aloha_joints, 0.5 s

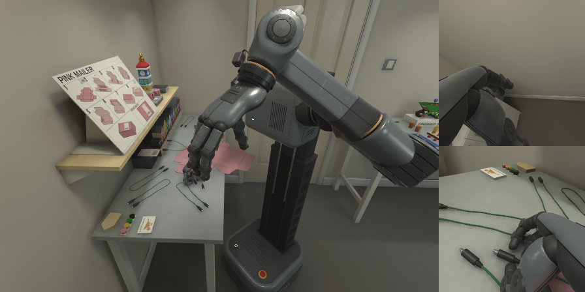R joints -37 55 -22 122 16 -22 62, 339 -262 -1, 1 47 -88, 98 -17 -7, 11, tips 17 27 108, 26 66 109, 6 44 75, -13 40 67. L joints 62 72 -22 117 74 -101 50, 557 240 523, 0 0 -100, -100 0 0, 96, tips 17 13 122, 29 -106 123, 6 -107 125, -18 -107 121. Torso joints 735. Base. Camera 769 509 743, -53 -68 -51, -79 61 0
[1.089, 1.255, -0.385, 2.040, 1.297, -1.757, 0.870, 1.00, 0.017, 0.013, 0.122, 0.029, -0.106, 0.123, 0.006, -0.107, 0.125, -0.018, -0.107, 0.121, -0.648, 0.965, -0.392, 2.132, 0.272, -0.388, 1.084, 0.11, 0.017, 0.027, 0.108, 0.026, 0.066, 0.109, 0.006, 0.044, 0.075, -0.013, 0.040, 0.067, 0.735, 0.000, 0.000, 0.000]

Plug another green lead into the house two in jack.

[1.094, 1.250, -0.390, 2.035, 1.294, -1.758, 0.870, 1.00, 0.017, 0.013, 0.122, 0.029, -0.106, 0.123, 0.006, -0.107, 0.125, -0.018, -0.107, 0.121, -0.634, 0.955, -0.404, 2.107, 0.274, -0.377, 1.076, 0.11, 0.016, 0.027, 0.108, 0.025, 0.065, 0.109, 0.006, 0.044, 0.075, -0.013, 0.041, 0.067, 0.734, 0.000, 0.000, 0.000]
